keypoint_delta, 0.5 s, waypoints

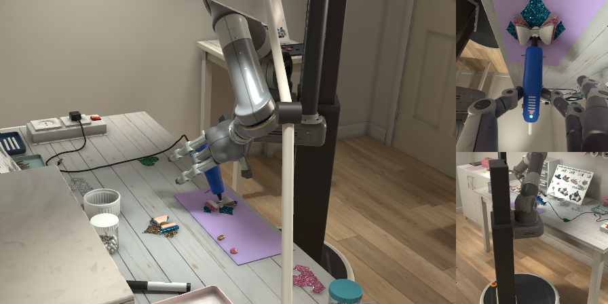R -20 619 1376, -37 70 61, -85 0 -52, 28, tips 0 -27 175, 30 95 176, 0 24 177, -30 95 177. Base. Camera 1478, 2 39 92, 100 -4 0

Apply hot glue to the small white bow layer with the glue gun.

R500507500487501493512501508t500521492i500500500m500468486r500500500 B500500500
